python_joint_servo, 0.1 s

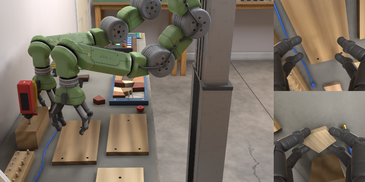R joints -29 25 25 41 144 110 14, 543 62 32, 0 0 -100, -94 35 0, 32, tips 19 -23 146, 18 25 146, -18 23 146, -18 -27 146. L joints 21 -31 64 75 52 -137 14, 396 318 89, 0 0 -100, -96 29 0, 65, tips 19 40 146, 18 -41 147, -18 -41 147, -18 41 147. Torso joints 813. Base. Camera 189 1386 679, -1 -92 -40, -100 1 0
right.servo_j([-0.513, 0.429, 0.439, 0.718, 2.515, 1.925, 0.250])
right.gripper.move(0.032)
right.move_thumb(0.019, -0.023, 0.146)
right.move_index(0.018, 0.025, 0.146)
right.move_middle(-0.018, 0.023, 0.146)
right.move_ring(-0.018, -0.027, 0.146)
left.servo_j([0.364, -0.544, 1.110, 1.314, 0.908, -2.396, 0.249])
left.gripper.move(0.065)
left.move_thumb(0.019, 0.040, 0.146)
left.move_index(0.018, -0.041, 0.147)
left.move_middle(-0.018, -0.041, 0.147)
left.move_ring(-0.018, 0.041, 0.147)
torso.move(0.813)
base.move(0.000, 0.000, 0.000)

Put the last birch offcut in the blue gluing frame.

right.servo_j([-0.512, 0.404, 0.494, 0.739, 2.477, 1.999, 0.211])
right.gripper.move(0.017)
right.move_thumb(0.019, -0.022, 0.145)
right.move_index(0.018, 0.020, 0.145)
right.move_middle(-0.018, 0.020, 0.145)
right.move_ring(-0.018, -0.021, 0.145)
left.move_middle(-0.018, -0.040, 0.147)
left.move_ring(-0.018, 0.040, 0.147)
